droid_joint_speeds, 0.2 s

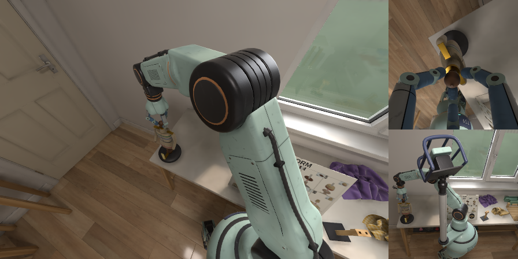R joints -33 33 77 -2 65 122, 481 318 304, 0 2 -100, 3 -100 -2, 31, tips 0 -23 146, 19 12 146, -22 12 146. Torso joints 304. Base. Camera 45 202 790, 61 -6 -79, -10 -99 0

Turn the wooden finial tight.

[-0.01, 0.00, 0.00, -0.02, 0.00, -1.98, 0.76, 0.000, 0.000, 0.000, 0.012, 0.002, 0.000, -0.005, 0.005, 0.000, 0.000, 0.000, 0.000, 0.00]
